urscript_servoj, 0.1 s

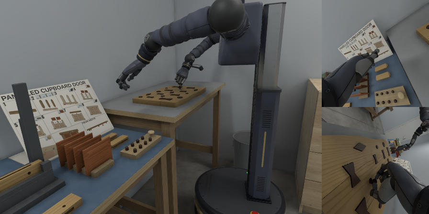R joints 84 70 -118 127 79 -22 -55, 395 -178 882, 43 7 -90, -16 99 0, 5, tips 17 33 106, 18 61 108, 7 44 66, -10 41 60, -21 40 54. L joints 61 89 -72 122 58 -52 44, 467 385 973, 0 0 -100, -100 0 0, 0, tips 64 -96 80, 23 -81 105, 5 -84 111, -13 -78 106, -32 -69 91. Torso joints 723. Base. Camera 92 1173 1133, 30 -91 -27, -95 -30 -5
servoj([1.4743, 1.2298, -2.0659, 2.2195, 1.3799, -0.3776, -0.9654]) # right
rq_move(242) # right
set_thumb([0.017, 0.033, 0.106]) # right
set_index([0.018, 0.061, 0.108]) # right
set_middle([0.007, 0.044, 0.066]) # right
set_ring([-0.010, 0.041, 0.060]) # right
set_little([-0.021, 0.040, 0.054]) # right
servoj([1.0648, 1.5454, -1.2485, 2.1341, 1.0186, -0.9136, 0.7742]) # left
rq_move(255) # left
set_thumb([0.064, -0.096, 0.080]) # left
set_index([0.023, -0.081, 0.105]) # left
set_middle([0.005, -0.084, 0.111]) # left
set_ring([-0.013, -0.078, 0.106]) # left
set_little([-0.032, -0.069, 0.091]) # left
set_torso([0.723])
set_base([0.000, 0.000, 0.0000])

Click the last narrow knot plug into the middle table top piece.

servoj([1.5380, 1.1502, -2.0703, 2.1284, 1.6763, -0.4981, -1.0837]) # right
rq_move(250) # right
set_thumb([0.017, 0.033, 0.105]) # right
set_index([0.018, 0.057, 0.106]) # right
set_ring([-0.010, 0.041, 0.059]) # right
servoj([1.0655, 1.5456, -1.2480, 2.1341, 1.0197, -0.9141, 0.7735]) # left
set_thumb([0.064, -0.097, 0.079]) # left
set_middle([0.004, -0.084, 0.111]) # left
set_little([-0.032, -0.069, 0.092]) # left
set_base([0.000, 0.000, 0.0001])
